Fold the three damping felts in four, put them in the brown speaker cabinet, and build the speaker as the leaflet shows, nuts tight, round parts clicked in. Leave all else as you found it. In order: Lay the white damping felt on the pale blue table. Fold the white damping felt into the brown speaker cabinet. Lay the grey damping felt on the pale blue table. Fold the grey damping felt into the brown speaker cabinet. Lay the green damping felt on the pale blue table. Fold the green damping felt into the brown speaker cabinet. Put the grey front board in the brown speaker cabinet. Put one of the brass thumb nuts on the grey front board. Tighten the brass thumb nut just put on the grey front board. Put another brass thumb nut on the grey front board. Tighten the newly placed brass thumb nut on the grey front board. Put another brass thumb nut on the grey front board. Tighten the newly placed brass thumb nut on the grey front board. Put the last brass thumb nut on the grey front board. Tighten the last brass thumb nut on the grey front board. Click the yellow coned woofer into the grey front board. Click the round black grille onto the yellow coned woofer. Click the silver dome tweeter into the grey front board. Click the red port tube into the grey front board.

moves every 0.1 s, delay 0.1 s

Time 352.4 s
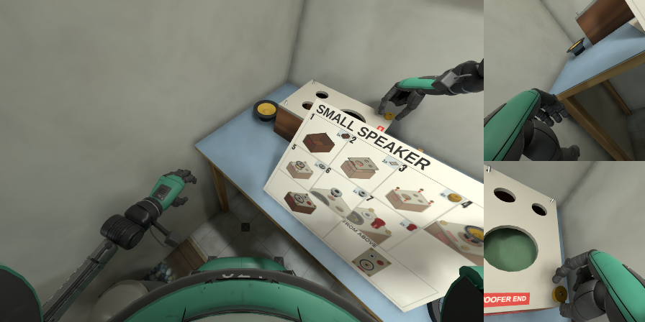C557 R615595359500600500471500596009t499529625i532561626m506544572r490541565l479540559e627531254 L460636312514591538467541415046t515483624i521423625m504423625r487423621l473421609e408587198 E500550

Rt509512499i493488497
Rt510507500i495493498
R498500499t509506499i495494497
Rt510506499i495494497
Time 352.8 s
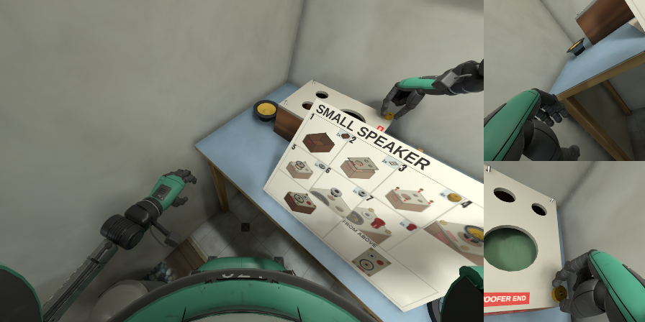C557 R615595359500600500471500596003t502532625i528556625m506544572r490541565l479540559e627531254 L460636312514591538467541415046t515483624i521423625m504423625r487423621l473421609e408587198 E500550

Rt510507498i494494497
Rt512507498i494494497
Rt512508498i493494497
Rt512509497i494493497
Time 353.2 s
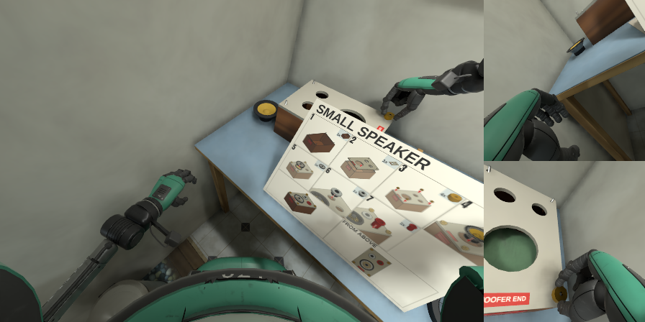C557 R615595359500600500471500596008t506529625i523560625m506544572r490541565l479540559e627531254 L460636312514591538467541415046t515483624i521423625m504423625r487423621l473421609e408587198 E500550

Rt511511497i495491497
Rt510512497
Rt504499500i498502500
Rt502496500i499504500
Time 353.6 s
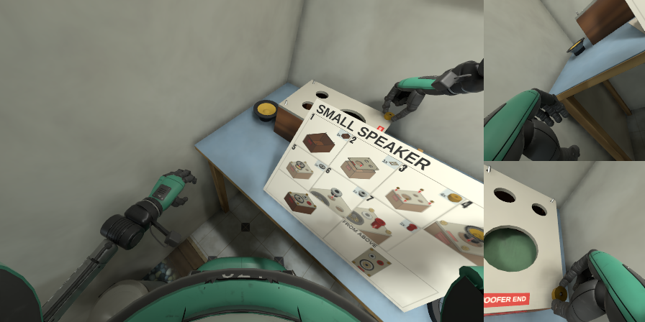C557 R615595359500600500471500596011t517527625i515562625m506544572r490541565l479540559e627531254 L460636312514591538467541415046t515483624i521423625m504423625r487423621l473421609e408587198 E500550

Rt500495500i499505500
Rt496496500i503503500
Rt489500500i510500500
Rt484505500i514496500
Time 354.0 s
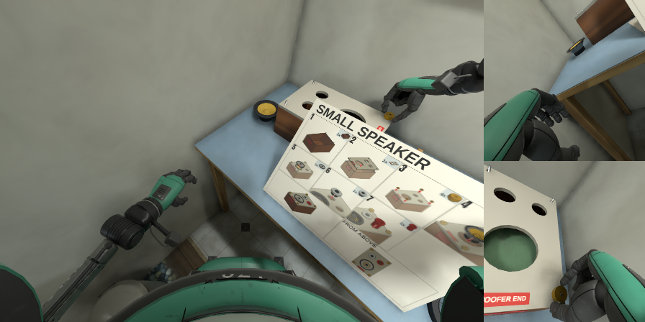C557 R615595359500600500471500596018t515522625i517567625m506544572r490541565l479540559e627531254 L460636312514591538467541415046t515483624i521423625m504423625r487423621l473421609e408587198 E500550

Rt485508500i513493500
Rt493509499i506492499
Rt503510499i499490498
Rt509511499i494489497
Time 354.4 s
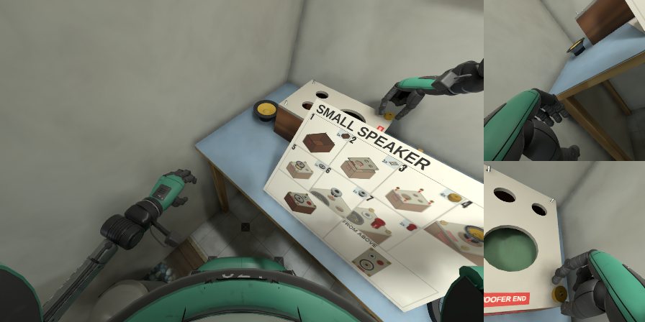C557 R615595359500600500471500596006t499531625i531559625m506544572r490541565l479540559e627531254 L460636312514591538467541415046t515483624i521423625m504423625r487423621l473421609e408587198 E500550

Rt511508500i494491498
Ri495494498
Rt510507499
Rt510507498i495495497
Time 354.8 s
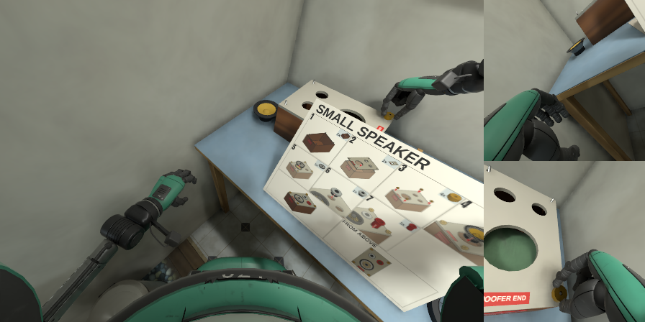C557 R615595359500600500471500596004t503532625i527556625m506544572r490541565l479540559e627531254 L460636312514591538467541415046t515483624i521423625m504423625r487423621l473421609e408587198 E500550

Rt511507498i494495497
Rt512508497i493494497
Rt512509497i494493497
Rt511511497i495492497
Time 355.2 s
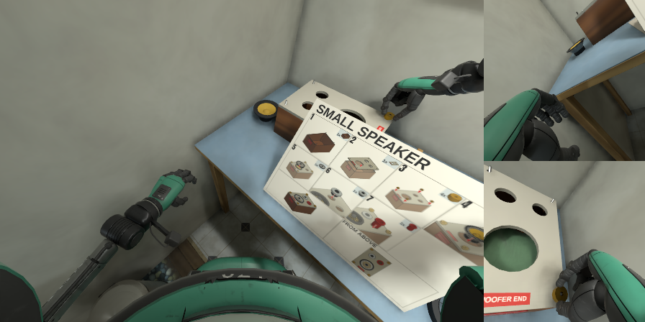C557 R614595359500600500471500596009t509528625i521559625m506544572r490541565l479540559e627531254 L460636312514591538467541415046t515483624i521423625m504423625r487423621l473421609e408587198 E500550

Rt509512497i497492497
Rt504500500i496503500
Rt502497499i497505500
Rt501495500i498506500
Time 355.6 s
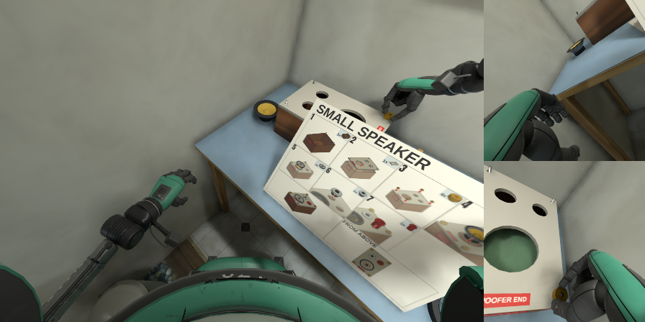C557 R614595359500600500471500596012t516527625i516563625m506544572r490541565l479540559e627531254 L460636312514591538467541415046t515483624i521423625m504423625r487423621l473421609e408587198 E500550

Rt499496500i501504500
Rt492498500i507502500
Rt486503500i513497500
Rt484507500i515493500
